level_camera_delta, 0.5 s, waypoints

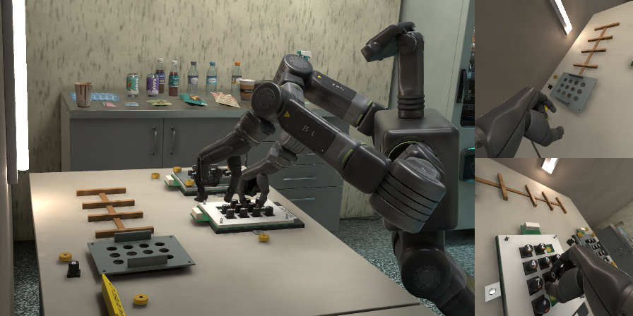R 71 529 1558, 0 100 0, -88 0 47, 11, tips 15 28 124, 15 65 125, 7 43 74, -10 40 66, -22 39 60. L -19 382 1178, 0 100 0, 99 0 -14, 19, tips 14 -24 125, 15 -71 126, 7 -44 74, -10 -40 66, -21 -39 59. Base. Camera 568, 2 25 97, 100 -6 0

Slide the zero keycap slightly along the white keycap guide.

R500483500500500500489t501510498i501489498m499500497r500501498l501501497 L500500500500500500499t500500500i500500500m500500500r500500500l500499499 B500500500
